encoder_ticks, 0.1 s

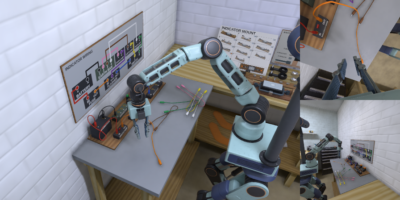R joints 8 42 52 85 151 -72 -81, 498 240 141, -10 3 -99, -79 -61 6, 28. Torso joints 340. Base. Camera 147 967 1009, 31 -71 -63, -92 -40 0
2142,2529,2638,3020,3770,1234,1128,28,340,0,0,2048

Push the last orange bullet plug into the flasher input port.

2247,2592,2753,3092,3773,1271,1128,28,341,0,0,2048
